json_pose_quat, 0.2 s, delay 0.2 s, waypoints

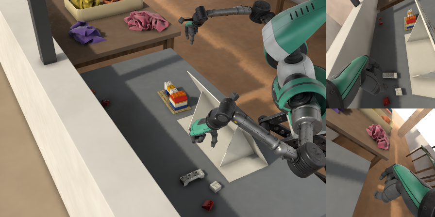R 545 -473 134, -1 0 -100, 38 -92 0, 24, tips 15 20 125, 16 74 125, 6 43 74, -10 40 66, -21 39 60. L 480 410 210, -19 -3 -98, -87 48 15, 26, tips 15 -19 124, 15 -75 125, 6 -43 74, -10 -40 66, -22 -39 60. Base. Camera 568 1438 1189, 5 -78 -63, -100 -7 0
{"right": {"position": [0.545, -0.473, 0.134], "rotation": [0.001, -0.981, -0.196, 0.006], "gripper": 0.024, "thumb": [0.015, 0.020, 0.125], "index": [0.016, 0.074, 0.125], "middle": [0.006, 0.043, 0.074], "ring": [-0.010, 0.040, 0.066], "little": [-0.021, 0.039, 0.060]}, "left": {"position": [0.480, 0.410, 0.210], "rotation": [0.089, 0.509, -0.855, -0.035], "gripper": 0.026, "thumb": [0.015, -0.019, 0.124], "index": [0.015, -0.075, 0.125], "middle": [0.006, -0.043, 0.074], "ring": [-0.010, -0.040, 0.066], "little": [-0.022, -0.039, 0.060]}, "base": [0.000, 0.000, 0.000]}

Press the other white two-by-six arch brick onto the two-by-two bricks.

{"right": {"position": [0.546, -0.472, 0.135], "rotation": [0.001, -0.981, -0.193, 0.006], "index": [0.016, 0.073, 0.125], "ring": [-0.010, 0.040, 0.065], "little": [-0.021, 0.039, 0.059]}, "left": {"position": [0.510, 0.402, 0.160], "rotation": [0.065, 0.395, -0.916, -0.006], "gripper": 0.025, "middle": [0.006, -0.043, 0.075], "ring": [-0.010, -0.040, 0.065], "little": [-0.021, -0.039, 0.060]}, "base": [0.000, 0.000, -0.001]}
